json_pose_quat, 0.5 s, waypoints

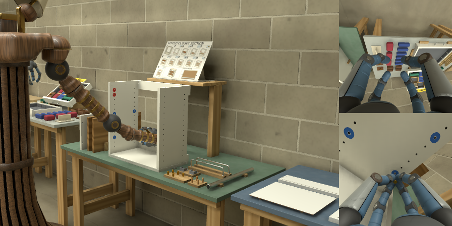R 760 -240 129, 13 99 0, 99 -13 0, 5, tips 0 -13 179, 12 0 179, 0 12 179, -13 0 179. L 499 600 463, 38 15 -91, -65 74 -15, 49, tips 0 35 179, 35 0 179, 0 -34 179, -35 0 179. Base. Camera -1249 -1971 726, 80 58 -16, 59 -80 2
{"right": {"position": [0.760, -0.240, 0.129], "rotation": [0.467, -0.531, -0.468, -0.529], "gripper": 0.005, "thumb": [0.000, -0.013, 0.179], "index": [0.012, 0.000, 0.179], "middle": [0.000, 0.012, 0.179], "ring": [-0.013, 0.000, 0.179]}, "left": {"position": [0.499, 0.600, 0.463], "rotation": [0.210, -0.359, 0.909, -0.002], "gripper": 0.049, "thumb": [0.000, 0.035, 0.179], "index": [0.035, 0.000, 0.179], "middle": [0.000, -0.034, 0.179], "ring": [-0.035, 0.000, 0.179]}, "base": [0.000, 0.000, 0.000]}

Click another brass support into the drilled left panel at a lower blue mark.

{"right": {"position": [0.762, -0.223, 0.129], "rotation": [0.464, -0.531, -0.471, -0.530], "gripper": 0.000, "thumb": [-0.001, 0.003, 0.169], "index": [-0.011, -0.001, 0.163], "middle": [-0.001, -0.013, 0.162], "ring": [0.013, 0.000, 0.161]}, "left": {"position": [0.498, 0.600, 0.463], "gripper": 0.048}}
